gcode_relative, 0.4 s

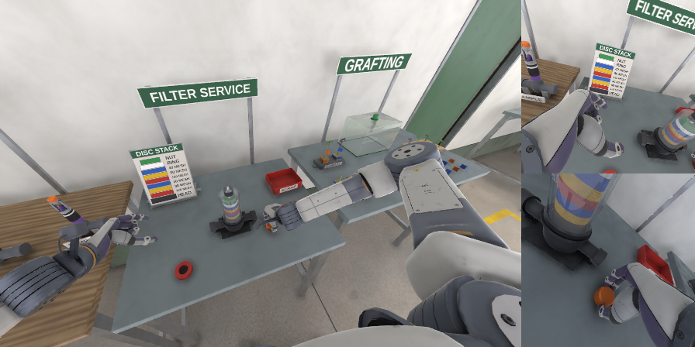R 496 -207 16, -1 0 -100, 100 0 -1, 28, tips 15 24 124, 24 69 125, 6 67 125, -10 43 56, -22 42 51. L 509 188 190, 25 -72 -64, -94 -33 0, 50, tips 15 -2 124, 15 -92 125, 6 -43 74, -10 -40 66, -22 -39 59. Base. Camera 130 -29 648, 71 -26 -65, -34 -94 0

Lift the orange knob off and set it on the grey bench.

T1 G91 G1 X0.3 Y-0.2 Z-0.9 A0.0 B0.0 C0.0 S30.1
T1 M100 (thumb) -2.0 -19.9 4.2
T1 M100 (index) 1.2 10.7 2.0
T1 M100 (middle) 0.2 11.5 3.1
